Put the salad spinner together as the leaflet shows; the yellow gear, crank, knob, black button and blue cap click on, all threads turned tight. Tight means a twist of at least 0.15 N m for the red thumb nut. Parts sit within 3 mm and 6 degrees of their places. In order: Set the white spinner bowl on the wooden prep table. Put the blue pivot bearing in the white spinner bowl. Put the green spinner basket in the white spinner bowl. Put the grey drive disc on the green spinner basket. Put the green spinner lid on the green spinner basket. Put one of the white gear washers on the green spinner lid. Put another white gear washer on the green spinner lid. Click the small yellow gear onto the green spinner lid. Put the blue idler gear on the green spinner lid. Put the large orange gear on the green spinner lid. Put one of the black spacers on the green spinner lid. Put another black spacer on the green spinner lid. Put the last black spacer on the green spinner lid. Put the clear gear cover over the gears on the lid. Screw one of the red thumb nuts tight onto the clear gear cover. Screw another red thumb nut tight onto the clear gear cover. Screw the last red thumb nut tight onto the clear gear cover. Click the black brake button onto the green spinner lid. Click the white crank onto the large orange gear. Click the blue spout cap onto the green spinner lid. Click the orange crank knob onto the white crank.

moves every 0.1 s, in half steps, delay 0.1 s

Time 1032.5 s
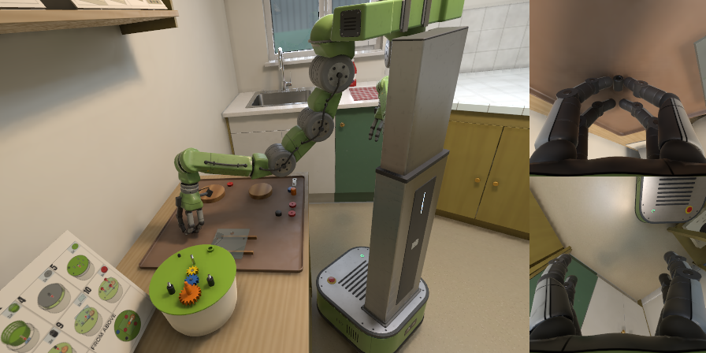C529 R640647604500600500419500441126t518426647i518574647m482574647r482426647e626612534 L415650446481596482568500426013t518515644i518486644m482490643r482509643e501605473

L506494502488500513500
L508492503484500518500
L508494503482500522500
L508494503478500524500
L506498505477500525500
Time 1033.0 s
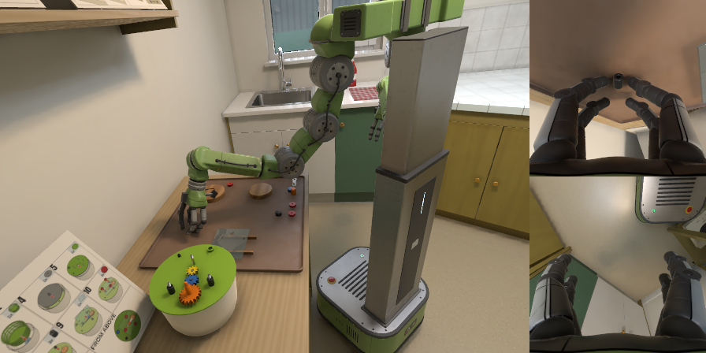C529 R640648604500600500419500441126t518426647i518574647m482574647r482426647e626612534 L415649446467590470568500426025t518520646i518480646m482480646r482520647e509610477

L506498505477500525500
L506498505478500524500
L508498503480500525500
L508500503482500522500
L506500502486500517500
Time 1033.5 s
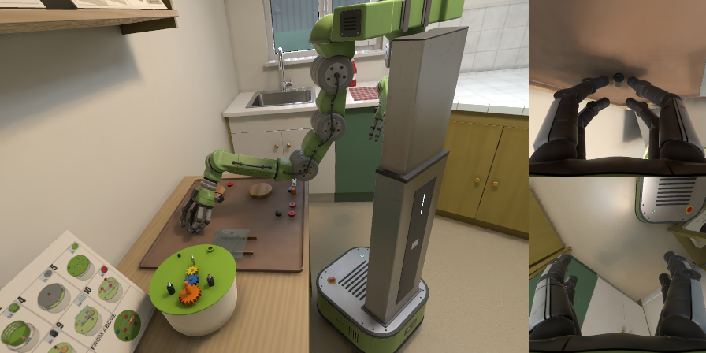C529 R640648605500600500420500441126t518426647i518574647m482574647r482426647e626612534 L416648447450573454568500426025t518521646i518480646m482480646r482520647e522616481

L505500504489502512500
L504500501493502510500
L503500500496500505500
hold
hold
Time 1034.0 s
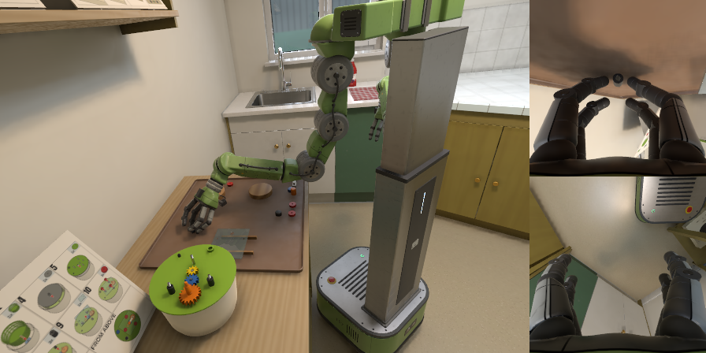C529 R640648605500600500420500441126t518426647i518574647m482574647r482426647e626612534 L417648448444566449567500426025t518521646i518480646m482480646r482520647e528619483

Lt500498500i500502500m500502500r500497500
Lt500496500i500504500m500504500r500495500
Lt500496500i500504500m500504500r500495500
Lt500496500i500504500m500504500r500495500
Lt500496500i500504500m500504500r500495500
Lt500496500i500504500m500504500r500495500
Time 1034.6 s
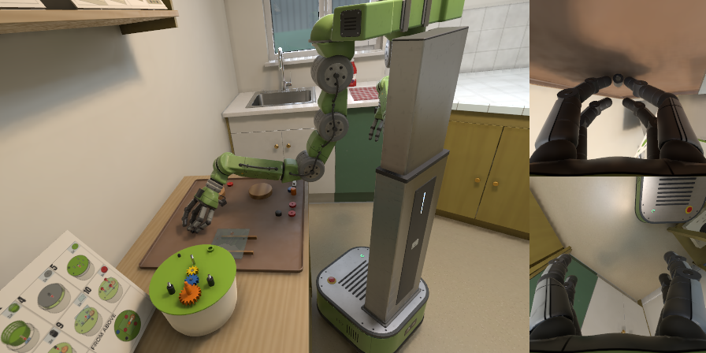C529 R640648604500600500420500441126t518426647i518574647m482574647r482426647e626612534 L417648448444566450567500426015t518515646i518484646m482485646r482515647e528619483

Lt500496500i500504500m500504500r500495500
Lt500501500i500499500m500504500r500494500
Lt500501500m500504500r500494500
Lm500504500r500495500
Lm500505500
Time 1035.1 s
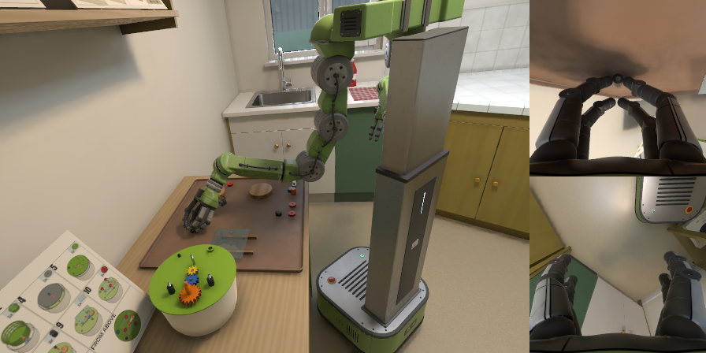C529 R640648605500600500419500441126t518426647i518574647m482574647r482426647e626612534 L417648448444566450567500426013t518514647i518485647m482490646r482507647e528619483

Lm500505500
Lt500498499i500503499m500503499r500496498
Lt500494498i500509497m500507496r500490495
Lt500495500i500504500m500503499r500498499
Lt500499500i500502500m500504499r500496499
Lt500496498i500507497m500510496r500491496
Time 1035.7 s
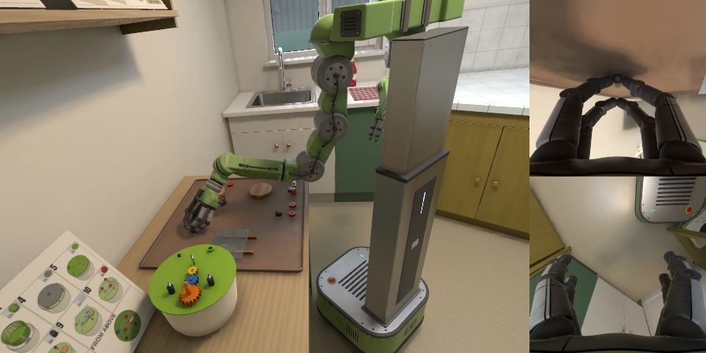C529 R640648604500600500420500441126t518426647i518574647m482574647r482426647e626612534 L417648448444566450567500426011t518512647i518486647m482492647r482506647e528619483

Lt500493496i500513494m500514493r500485493
Lt500492496m500514493
Lt500492497m500515494r500485493
Lt500493498i500510497m500512495r500487494
Lt500496499i500505498m500508497r500491496
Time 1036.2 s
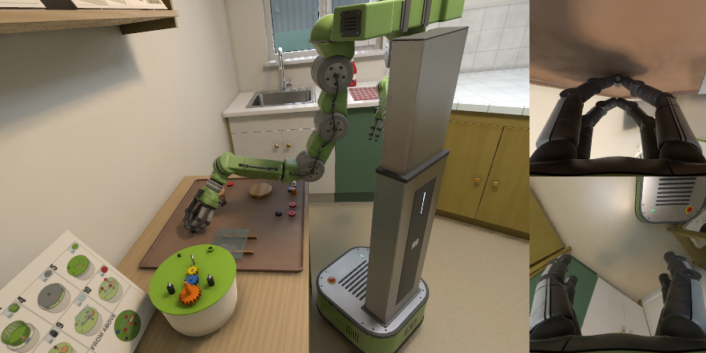C529 R640648604500600500419500441126t518426647i518574647m482574647r482426647e626612534 L417648448444566450567500426009t518512646i518487646m482494647r482505647e528619483

Lt500497499i500504499m500507497r500493497
hold
L501488498
L502478501i500505498
L499468514502506497500
L497466528506514492500
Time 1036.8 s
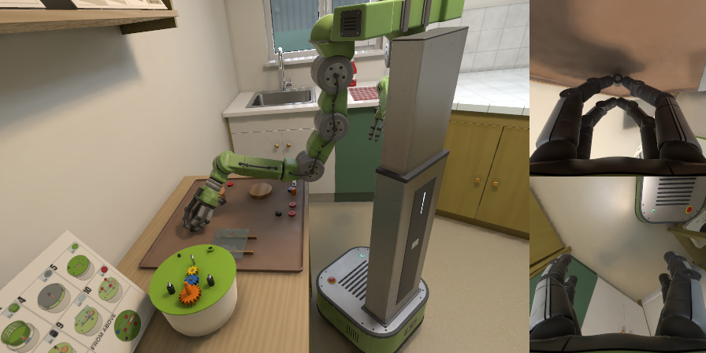C529 R640648604500600500419500441126t518426647i518574647m482574647r482426647e626612534 L417646448444566450567500426010t518512646i518486646m482493647r482505647e528618483

L496472536511530485500
L498480540515544476500
L498486543515552472500t500496498i500507498m500509496r500491496
L496488544514552471500t500495498i500508497m500510496r500489495
L497490545511552468500t500494498i500509497m500511495r500488495
